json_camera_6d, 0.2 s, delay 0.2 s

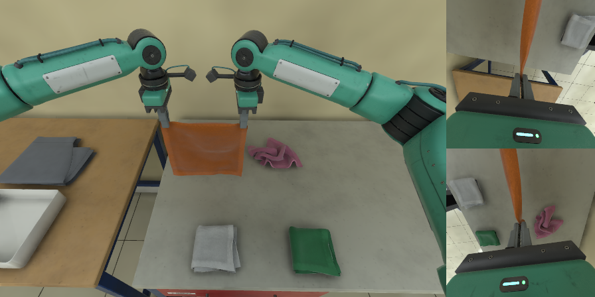R 61 -78 601, 0 69 72, -2 -72 69, 4. L -173 -79 598, 0 70 72, 0 72 -70, 4. Base. Head 0 46. Camera 1484, 0 -69 -72
{"right": {"position": [0.061, -0.078, 0.601], "rotation": [-1.000, 0.013, -0.012, -0.018, -0.721, 0.692], "gripper": 0.004}, "left": {"position": [-0.173, -0.079, 0.598], "rotation": [1.000, 0.000, 0.002, 0.001, 0.716, -0.698], "gripper": 0.004}, "base": [0.000, 0.000, 0.000], "head": [-0.002, 0.799]}

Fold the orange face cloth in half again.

{"right": {"position": [0.061, -0.078, 0.601], "rotation": [-1.000, 0.012, -0.010, -0.015, -0.721, 0.692], "gripper": 0.003}, "left": {"position": [-0.173, -0.079, 0.598], "rotation": [1.000, 0.002, 0.000, -0.001, 0.717, -0.698], "gripper": 0.003}, "base": [0.000, 0.000, 0.000], "head": [-0.002, 0.799]}
